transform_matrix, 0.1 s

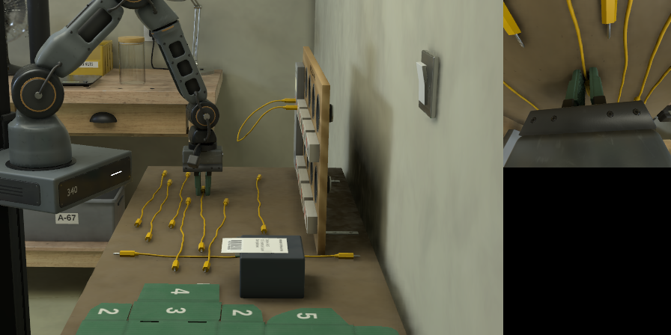R 345 250 12, 0 0 -100, -89 -45 0, 11. Base. Camera 1282 -1488 568, -41 88 -25, 91 42 1
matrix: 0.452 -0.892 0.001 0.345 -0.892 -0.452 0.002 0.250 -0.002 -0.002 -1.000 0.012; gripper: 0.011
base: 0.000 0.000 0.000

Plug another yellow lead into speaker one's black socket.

matrix: 0.454 -0.891 0.003 0.346 -0.891 -0.454 0.006 0.250 -0.004 -0.006 -1.000 0.019; gripper: 0.000
